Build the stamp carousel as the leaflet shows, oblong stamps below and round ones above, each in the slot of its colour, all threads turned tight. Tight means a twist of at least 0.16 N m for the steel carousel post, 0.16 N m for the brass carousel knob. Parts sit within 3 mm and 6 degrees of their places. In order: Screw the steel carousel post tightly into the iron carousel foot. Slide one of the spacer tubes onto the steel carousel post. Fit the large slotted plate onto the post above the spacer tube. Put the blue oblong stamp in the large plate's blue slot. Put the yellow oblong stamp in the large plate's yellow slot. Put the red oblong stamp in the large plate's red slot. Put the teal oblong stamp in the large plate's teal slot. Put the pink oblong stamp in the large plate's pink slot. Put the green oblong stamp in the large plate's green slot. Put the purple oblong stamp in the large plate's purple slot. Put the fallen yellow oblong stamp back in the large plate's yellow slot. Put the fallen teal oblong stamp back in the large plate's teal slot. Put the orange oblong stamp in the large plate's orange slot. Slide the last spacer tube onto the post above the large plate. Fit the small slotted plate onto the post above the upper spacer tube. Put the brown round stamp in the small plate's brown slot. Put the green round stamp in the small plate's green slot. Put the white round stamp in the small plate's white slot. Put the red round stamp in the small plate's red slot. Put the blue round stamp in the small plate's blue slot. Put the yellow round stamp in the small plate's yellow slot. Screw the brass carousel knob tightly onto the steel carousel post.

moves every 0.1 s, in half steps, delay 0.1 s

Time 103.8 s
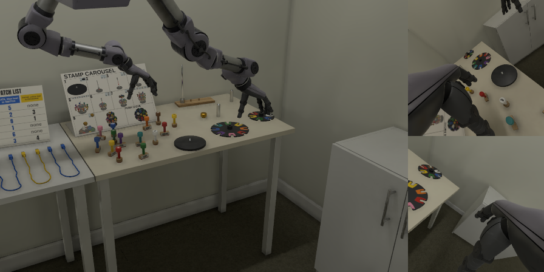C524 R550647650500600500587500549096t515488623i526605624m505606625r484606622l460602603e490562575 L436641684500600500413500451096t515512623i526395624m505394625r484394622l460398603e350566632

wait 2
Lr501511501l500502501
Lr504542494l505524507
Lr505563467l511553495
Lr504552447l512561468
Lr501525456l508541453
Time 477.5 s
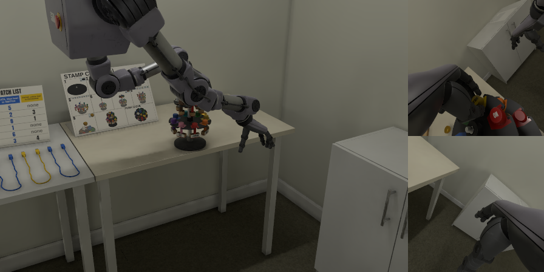C524 R551676630500600500587500548096t515488623i526605624m505606625r484606622l460602603e490591555 L499643679503600504403504476021t515471624i522436625m505435626r488458558l472461553e411610625

Lt500509500m500494500r500501505l500501504
Lt500508500r500501505l500501505
Lt500505500i500498500r500501505l500501504
Lt500503500l500501503
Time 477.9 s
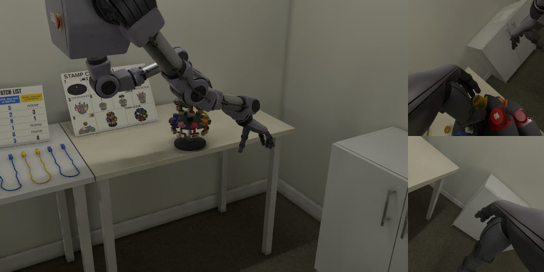C524 R551676630500600500587500548096t515488623i526605624m505606625r484606622l460602603e490591555 L499643679503600505403504476034t515478624i523430625m505429626r489459561l473462555e411610625

hold
Lt500501500r500500501
Lt500499500
hold
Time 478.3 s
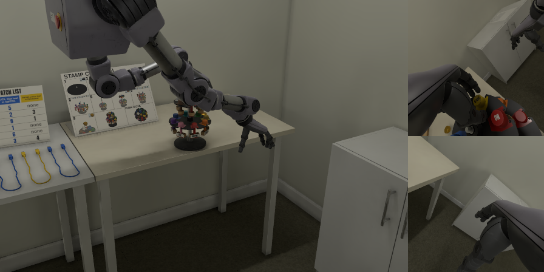C524 R551676630500600500587500548096t515488623i526605624m505606625r484606622l460602603e490591555 L499643679503600504403504476038t515481624i523429625m505428626r489460565l473463559e411610625

hold
Lt500499501
L500490500t500498501
L500472500t500498500
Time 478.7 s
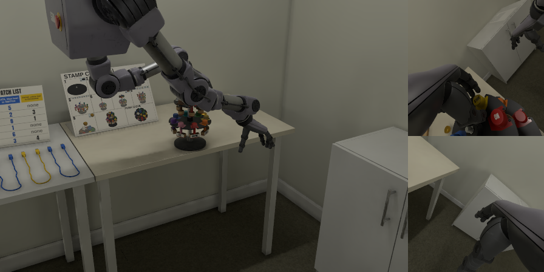C524 R551676630500600500587500548096t515488623i526605624m505606625r484606622l460602603e490591555 L499643679502600504403503476037t515480625i523429625m505428626r489460566l473463559e411610625

L500458500t500503500i500496500m500496500
L500454500
L500466500t500503500i500496500
hold
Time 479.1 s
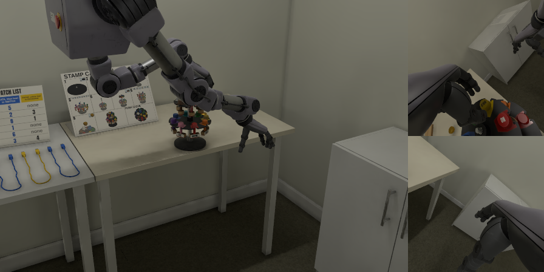C524 R551676630500600500587500548096t515488623i526605624m505606625r484606622l460602603e490591555 L499635679503600505403504476042t515482625i523425625m505425626r489460566l473463559e412609626

hold
hold
B502502500
B511507500
B523514500
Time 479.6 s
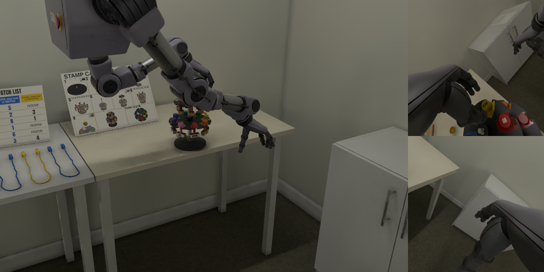C524 R551676630500600500587500548096t515488623i526605624m505606625r484606622l460602603e490591555 L499634679503600504403504476043t515482625i523424625m505425626r489460566l473463559e413609627

B535521500
L503496505 B544527500
B551531500
B553532500
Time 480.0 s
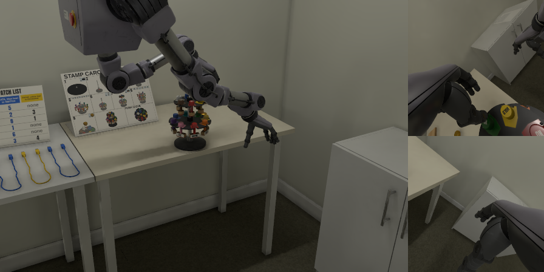C524 R558676644500600500587500548096t515488623i526605624m505606625r484606622l460602603e498591569 L507634693503600504403504476043t515482625i523424625m505425626r489460566l473463559e420609640

B551530500
B547528500
B539523500
B529518500
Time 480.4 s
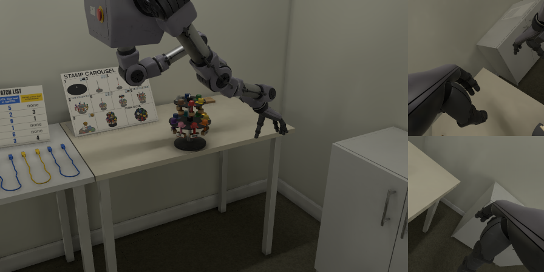C524 R572675667500600500587500548096t515488623i526605624m505606625r484606622l460602603e511591591 L520634716503600505403504476043t515482625i523424625m505424626r489460566l473463559e433609663

B517510500
hold
hold
hold
